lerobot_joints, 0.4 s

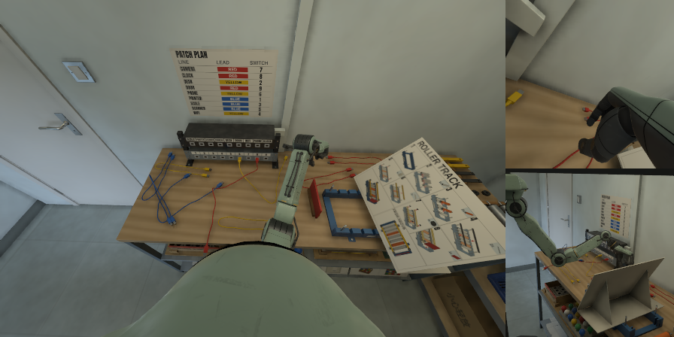R joints 18 29 91 -22 -79 9, 708 -285 108, -1 -27 -96, 81 -56 15, 16, tips 20 31 148, 20 81 150, 8 52 89, -13 48 80. Torso joints 644. Base. Head 2 51. Camera 106 3 769, 63 3 -78, 4 -100 0
{"j1.pos": 18.1, "j2.pos": 29.5, "j3.pos": 91.2, "j4.pos": -22.4, "j5.pos": -78.8, "j6.pos": 9.0, "grip.pos": 14, "thumb_x.pos": 19.6, "thumb_y.pos": 31.4, "thumb_z.pos": 148.4, "index_x.pos": 20.3, "index_y.pos": 80.7, "index_z.pos": 150.0, "middle_x.pos": 8.1, "middle_y.pos": 52.2, "middle_z.pos": 89.3, "ring_x.pos": -13.5, "ring_y.pos": 48.4, "ring_z.pos": 79.7, "t1.pos": 644.2, "forward.pos": 0.0, "left.pos": 0.0, "turn_left.pos": 0.0, "pan.pos": 2.4, "tilt.pos": 51.0}

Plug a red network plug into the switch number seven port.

{"j1.pos": 24.3, "j2.pos": 28.9, "j3.pos": 90.7, "j4.pos": -12.9, "j5.pos": -70.6, "j6.pos": -12.8, "grip.pos": 14, "thumb_x.pos": 19.7, "thumb_y.pos": 31.5, "thumb_z.pos": 148.6, "index_x.pos": 20.2, "index_y.pos": 80.8, "index_z.pos": 150.0, "middle_x.pos": 8.1, "middle_y.pos": 52.1, "middle_z.pos": 89.3, "ring_x.pos": -13.5, "ring_y.pos": 48.4, "ring_z.pos": 79.4, "t1.pos": 644.2, "forward.pos": 0.0, "left.pos": 0.0, "turn_left.pos": 0.0, "pan.pos": 2.4, "tilt.pos": 51.0}
